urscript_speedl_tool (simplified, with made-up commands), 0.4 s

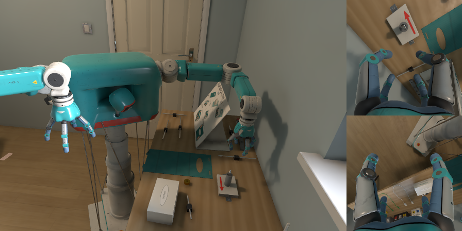R -327 448 634, 0 100 1, 98 0 20, 126, tips 0 -73 123, 72 0 123, 0 72 123, -72 0 123. L 327 596 808, -1 100 0, -99 -1 -15, 68, tips 0 40 123, 41 0 123, 0 -41 123, -40 0 123. Base. Camera 780, 2 49 87, 100 -5 0

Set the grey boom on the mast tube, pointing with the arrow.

right: speedl(in_tool([0.000, 0.000, 0.000, 0.00, 0.00, 0.00]), a=5)
right: rq_move(0)
right: set_thumb([0.000, 0.000, 0.000])
right: set_index([0.000, 0.000, 0.000])
right: set_middle([0.000, 0.000, 0.000])
right: set_ring([0.000, 0.000, 0.000])
left: speedl(in_tool([-0.207, -0.168, -0.048, 0.01, -0.01, -0.86]), a=5)
left: rq_move(117)
left: set_thumb([0.000, 0.000, 0.000])
left: set_index([0.000, 0.000, 0.000])
left: set_middle([0.000, 0.000, 0.000])
left: set_ring([0.000, 0.000, 0.000])
set_base([0.000, 0.000, 0.000])
